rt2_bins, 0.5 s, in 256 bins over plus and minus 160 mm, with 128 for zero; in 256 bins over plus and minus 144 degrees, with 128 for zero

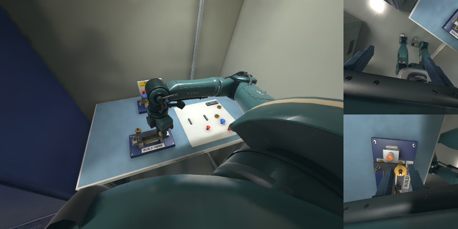R 357 -171 77, 0 0 -100, -100 -1 0, 33. L 300 217 336, 0 0 -100, 0 -100 0, 110. Base. Head -34 46. Camera 96 -46 479, 58 -40 -71, -57 -82 0

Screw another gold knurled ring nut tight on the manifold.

0 128 128 128 128 128 185 180 128 128 128 128 128 128 0 128 128 128 128 128
